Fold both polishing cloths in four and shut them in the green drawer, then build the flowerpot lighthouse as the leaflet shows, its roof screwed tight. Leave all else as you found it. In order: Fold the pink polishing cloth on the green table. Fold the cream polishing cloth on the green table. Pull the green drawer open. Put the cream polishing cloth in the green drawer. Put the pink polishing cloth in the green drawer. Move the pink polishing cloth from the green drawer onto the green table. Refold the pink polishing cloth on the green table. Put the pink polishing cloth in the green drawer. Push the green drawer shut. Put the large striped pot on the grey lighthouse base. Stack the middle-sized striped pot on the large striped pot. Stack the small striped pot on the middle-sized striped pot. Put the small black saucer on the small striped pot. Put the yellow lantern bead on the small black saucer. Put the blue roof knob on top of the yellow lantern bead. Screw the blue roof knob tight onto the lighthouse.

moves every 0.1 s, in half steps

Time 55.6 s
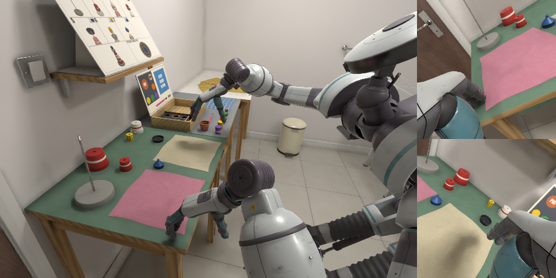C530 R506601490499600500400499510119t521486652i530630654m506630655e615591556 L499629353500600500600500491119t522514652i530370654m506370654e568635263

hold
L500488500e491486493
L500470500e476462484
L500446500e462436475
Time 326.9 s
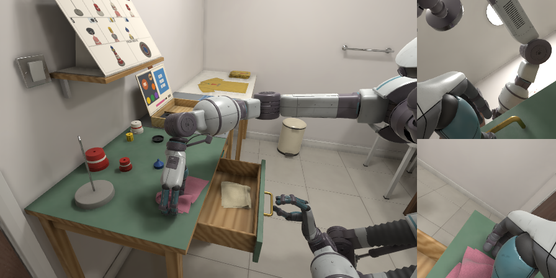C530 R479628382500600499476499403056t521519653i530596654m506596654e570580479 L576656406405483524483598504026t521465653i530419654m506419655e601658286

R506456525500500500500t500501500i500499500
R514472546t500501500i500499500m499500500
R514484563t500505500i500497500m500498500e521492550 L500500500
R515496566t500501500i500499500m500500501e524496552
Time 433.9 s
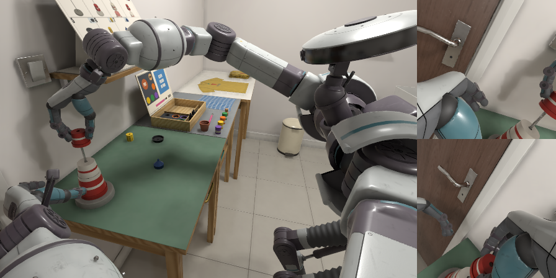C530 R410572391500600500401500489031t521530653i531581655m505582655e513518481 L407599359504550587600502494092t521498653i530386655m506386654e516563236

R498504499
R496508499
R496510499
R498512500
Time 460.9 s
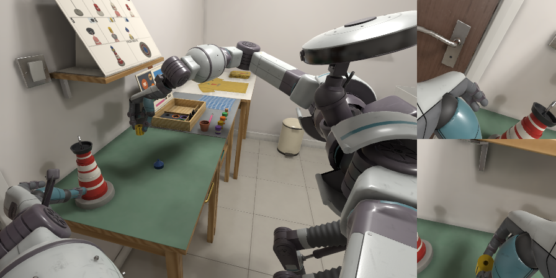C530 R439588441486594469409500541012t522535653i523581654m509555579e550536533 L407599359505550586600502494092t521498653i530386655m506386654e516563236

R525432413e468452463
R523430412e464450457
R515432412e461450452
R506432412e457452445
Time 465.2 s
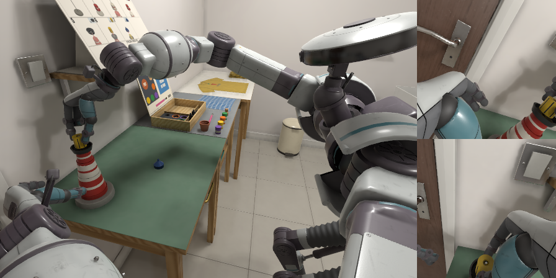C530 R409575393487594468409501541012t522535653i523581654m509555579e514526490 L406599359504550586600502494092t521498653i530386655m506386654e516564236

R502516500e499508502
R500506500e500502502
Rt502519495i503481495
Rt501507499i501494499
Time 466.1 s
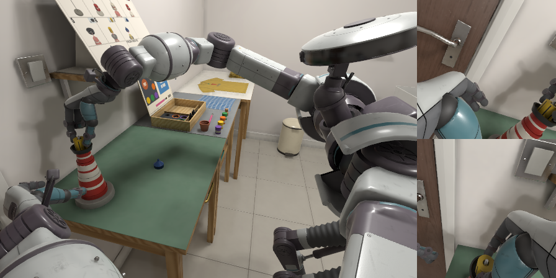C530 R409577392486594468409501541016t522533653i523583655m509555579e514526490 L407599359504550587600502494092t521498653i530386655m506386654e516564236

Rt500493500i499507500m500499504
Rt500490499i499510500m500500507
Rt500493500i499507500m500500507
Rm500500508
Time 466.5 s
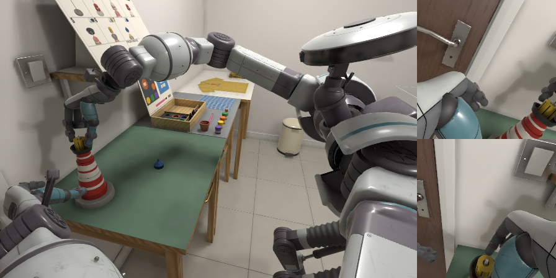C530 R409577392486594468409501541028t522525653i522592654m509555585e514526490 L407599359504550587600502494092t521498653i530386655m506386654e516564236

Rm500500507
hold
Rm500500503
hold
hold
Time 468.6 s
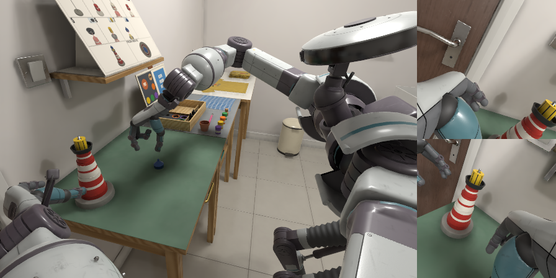C530 R450601422498600492400498502033t522521653i522595654m509554593e540533524 L406599359504550587600502494092t521498653i530386655m506386654e516563236

R523582566510486498500e537540540
R518580562510486498500e534536535
R513564550508488498500
R507544535506492499500
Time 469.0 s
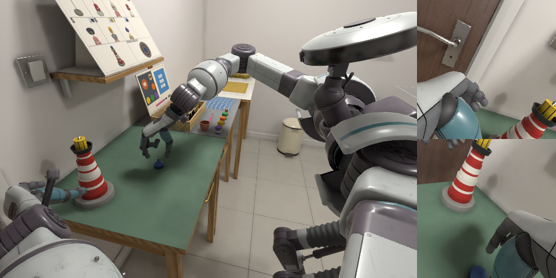C530 R454618435499600499400499491033t522521653i522595654m509554593e547541532 L406599359504550586600502494092t521498653i530386655m506386654e516563236

R502522518
hold
R500500500
hold
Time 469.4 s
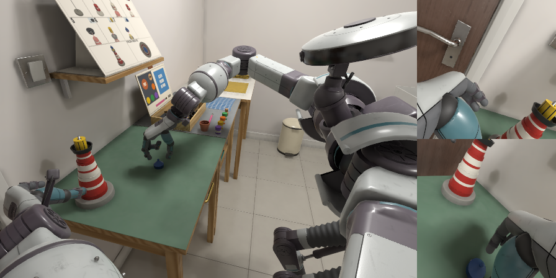C530 R455621438500600500400500490033t522521653i522595654m509554593e548542533 L406599359504550587600502494092t521498653i530386655m506386654e516563236

R500504500t500503500i500499500
R498516499t500502500
R497530497t500507499i500494499m500500499
R497536495t500501500i500498500m500500501
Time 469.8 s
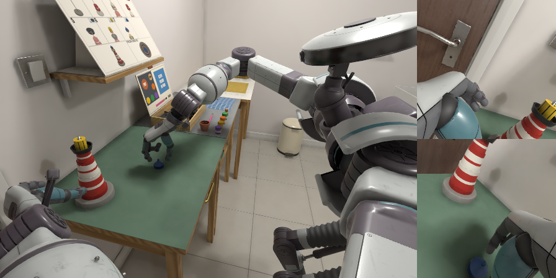C530 R454624437500600500400500490030t522524653i522594654m509554592e547544533 L407599359504550586600502494092t521498653i530386655m506386654e516563236

R499532496t500504500i500497500m499500500e490510494
R500520498t500498501i500501501e495502497
Re500504502
hold
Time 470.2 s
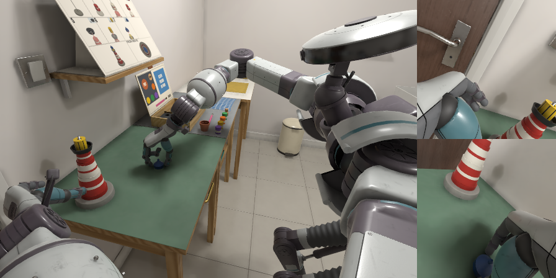C530 R454628437500600500400500490028t522525654i522592655m508554592e546546532 L407599359504550587600502494092t521498653i530386655m506386654e516563236

Rt500499500
hold
Ri499500500
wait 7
Ri500501499
hold
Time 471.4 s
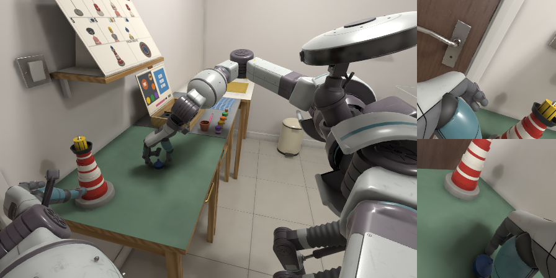C530 R454628437500600500400500490029t522524654i522592654m508554592e546546532 L407599359504550587600502494092t521498653i530386655m506386654e516563236

hold
hold
Ri500500501
hold
R500502500
Ri500499500
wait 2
Rt500504500i500496500
R500502500500500498500t500506500i500495500
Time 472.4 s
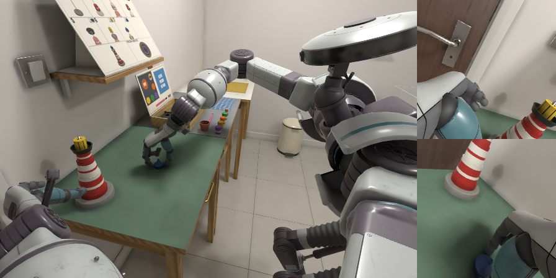C530 R454628437499600500400499490028t522524654i522592655m508554592e546547532 L407599359504550587600502494092t521498653i530386655m506386654e516563236

hold
Rt500505500i501494500
Rt500505500i501494500
Rt500500499i500499500
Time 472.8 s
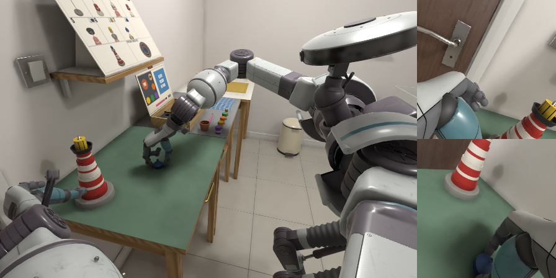C530 R454628437500600500400500490021t522530654i522589655m508554592e546547532 L407599359504550587600502494092t521498653i530386655m506386654e516563236

Rt500504499i500495499
Rt500508498i501490498m501500496
Rt501512497i502487497
Rt501511498
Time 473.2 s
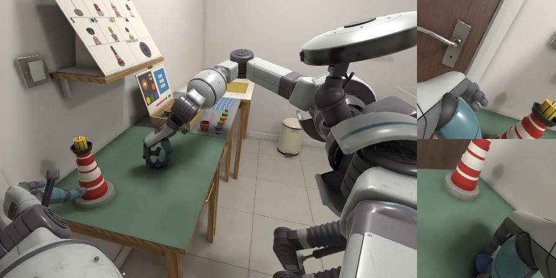C530 R454628437500600500400500490020t521531653i522588655m509554589e546547532 L407599359504550587600502494092t521498653i530386655m506386654e516563236

Rt501511498m500500496
Rm500500496
Rt501512498i501489498m500500496
Rm500500496
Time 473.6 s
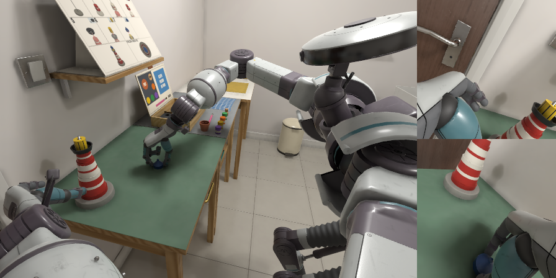C530 R454628437500600500400500490020t521531653i523587654m509554585e546547532 L407599359504550587600502494092t521498653i530386655m506386654e516563236

hold
R498488499m500500496
R496468493
R489444482
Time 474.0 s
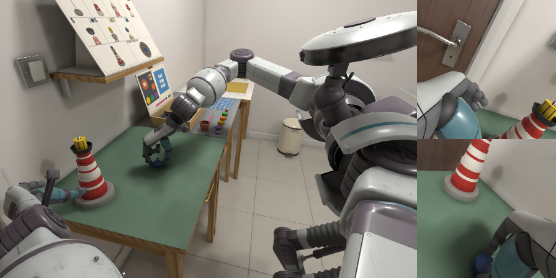C530 R454625436500600500400500490019t521531653i522588654m509554581e546545532 L406599359504550586600502494092t521498653i530386655m506386654e516563236

R481424468t502511497m500501498e482454478
R472412455e471448466
R466410449e465450459
R464414447e464454457
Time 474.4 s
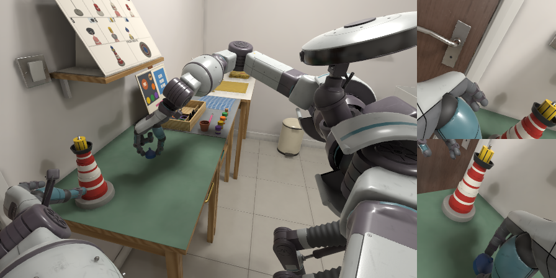C530 R449608427500600500400500490020t522531653i522588654m509555579e540536525 L407599359504550587600502494092t521498653i530386655m506386654e516563236

R464416447e466452455
R463416445e465456451
R461416446e466456449
R457418445e465458445
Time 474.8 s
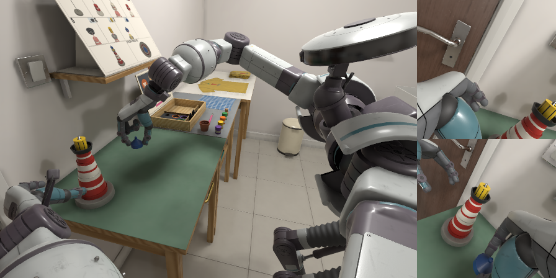C530 R441590416501600500400501490020t522531653i522588654m509555579e533526515 L407599359504550586600502494092t521498653i530386655m506386654e516564236

R455420445500500502500e467460444
R453422446e466464440
R449424447e468466440
R444426448e467470436
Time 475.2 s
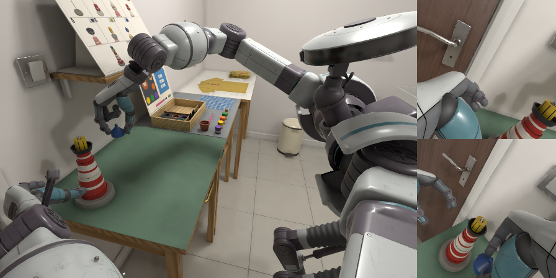C530 R431573404500600500401500490020t522531653i522588654m509555579e525518502 L407599359504550586600502494092t521498653i530386655m506386654e516563236

R436432450e463476429
R427450455e461488427
R415476460e457504426
R427506471e462514441
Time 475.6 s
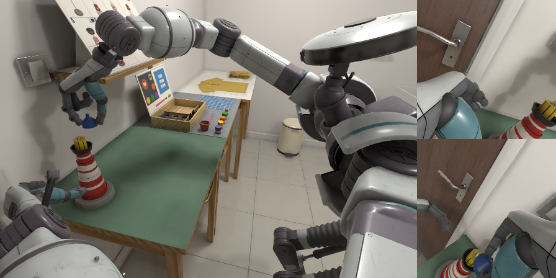C530 R416562394501600500401501490020t522531653i522588654m509555579e516515486 L407599359504550586600502494092t521498653i530386655m506386654e516563236

R453528485
R479530497
R494516501
hold
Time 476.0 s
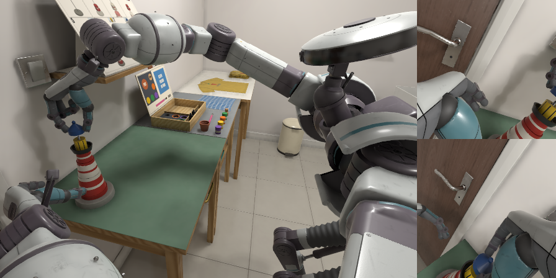C530 R409567392501600500400501490020t522531653i522588654m509555579e513518481 L406599359504550586600502494092t521498653i530386655m506386654e516563236

hold
hold
hold
hold
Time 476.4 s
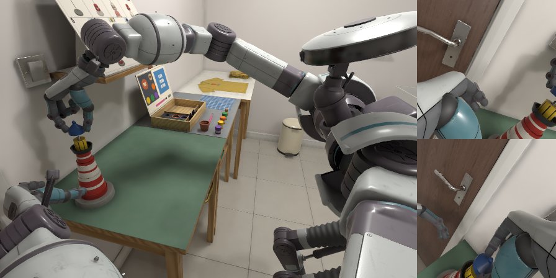C530 R409567392500600500400500490020t522531653i522588654m509555579e513518481 L406599359504550587600502494092t521498653i530386655m506386654e516563236

R500500502
hold
R500502500
hold
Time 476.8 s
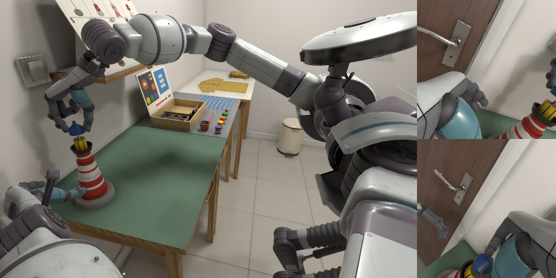C530 R409567392500600500400500490020t522531653i522588654m509555579e513518482 L407599359504550587600502494092t521498653i530386655m506386654e516563236

hold
hold
R500504500
R500508500
R500512500
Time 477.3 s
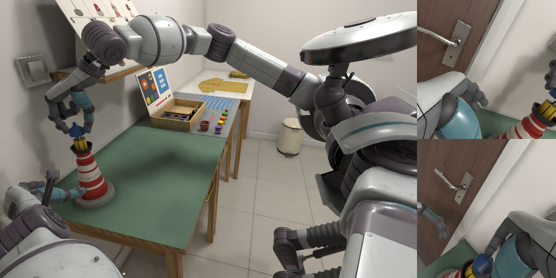C530 R409568392500600500400500490020t522531653i522588654m509555579e513519482 L407599359504550587600502494092t521498653i530386655m506386654e516563236

R500512500
R502510500
R502510500
R500510500
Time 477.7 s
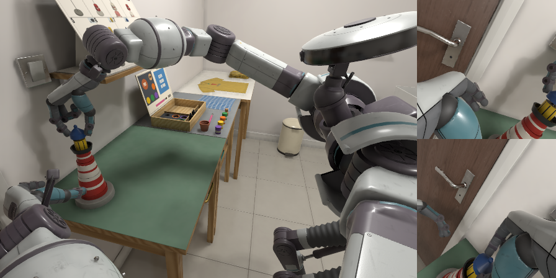C530 R409570392500600500400500490020t522531653i522588654m509555579e512520482 L407599359504550587600502494092t521498653i530386655m506386654e516563236

R500510500
R500508500
R500500500
hold
hold
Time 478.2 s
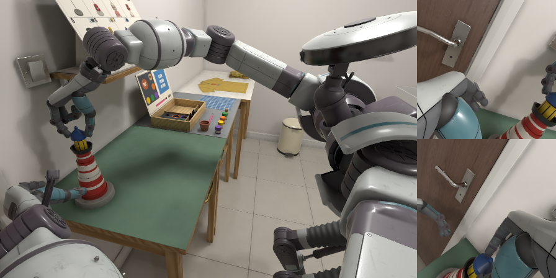C530 R409571392500600500400500490020t522531653i522587654m509555579e512521482 L407599359504550587600502494092t521498653i530386655m506386654e516563236

hold
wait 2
Rt501510498i501491498 L501512518t500498500m500501500
R500500500500498500500t501504499i501496499 L502524541t500496500i500503500m500504500
R500502500500490500500t500499500i500501500 L505534559t500495501i500501500m500501500
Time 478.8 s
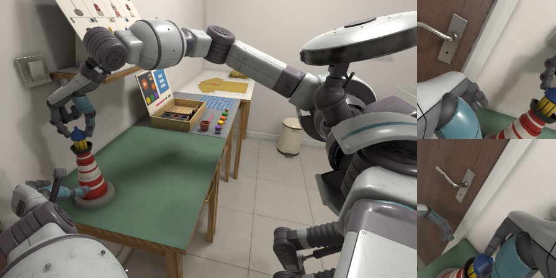C530 R409571392500600500401500489021t522530653i522588654m509555579e512521482 L407602365504550587600502494088t521496653i530388655m506388654e514563238

R500504500500484500500 L506538564500500498500t500489501i500505500m500503500
R500506500500482500500t500499500 L507542566t500499500i500501500e459486535
R498506500500484500500t500499500i500501500 L505540567t500499500e456486540
R498502500500490498500t500499500 L503540567t500504499e458502539
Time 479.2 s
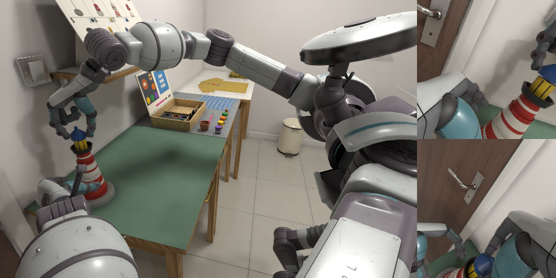C530 R409572392500600500403500477024t522529653i522590654m509555579e512523484 L408611379505550587600501493082t521492654i530390655m506390654e506561245

L504538565500502498500e462528538
L503532553t500502500e472540530
R500500500 L501524537e484536518
Ri500499500 L501512520e492522510
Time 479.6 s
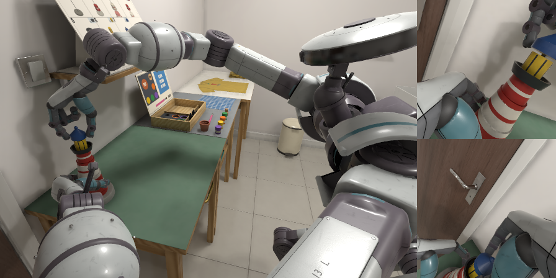C530 R409572392501600500403501476024t522528653i522590654m509555579e512524484 L409617390507550586600500492084t521494653i530389655m506390654e499567252

Li500501500e499510502
hold
Lt500499500m500502500
Ri500499500 Lt500496500i500503500m500505500
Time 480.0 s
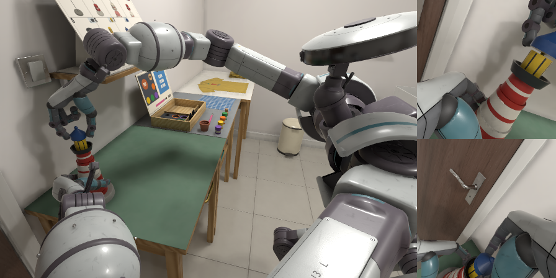C530 R409572392500600500403500476024t522528653i522590654m509555579e512524484 L409617390507550586600500493083t521494653i530390655m506391654e499569252

Li500504500
Lt500496500m500505500
Lt500496500i500504500m500505500
Lt500496500i500504500m500505500
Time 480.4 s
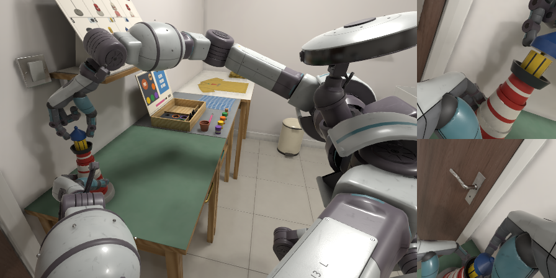C530 R409572392500600500403500476024t522528653i522590655m509555579e512524484 L409617390506550586600500493073t521489653i530395655m506396655e499569252

Lt500496500i500504500m500499500
Lt500496500i500504500m500499500
Ri500499500 Lt500501500i500505500
hold
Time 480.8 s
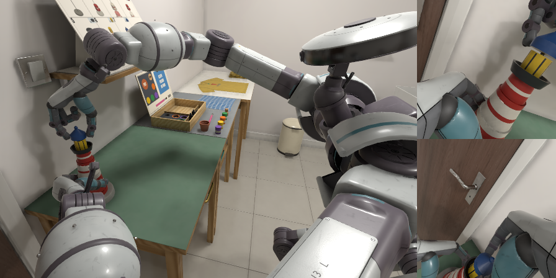C530 R409572392500600500403500476024t522528653i522589655m509555579e512524484 L409617390506550586600500493070t521488653i530400655m506395655e499569252

L500500500i500505500
Lt500490499i500505499m500503499
Lt501479498i500511498m500507499
Lt502471496i499517497m500510498
Ri500499499 Lm500509499
Lt502472496i499519497m500511499
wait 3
Ri500498500
hold
R501498498i500498501
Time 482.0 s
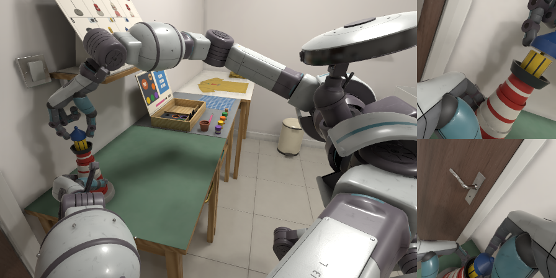C530 R409572392501600500403501476024t522528653i522589654m509555579e512524484 L409617390507550586600500492065t521485653i530402654m505397654e499569252

hold
R502500500
hold
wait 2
Ri500498499 L500506500
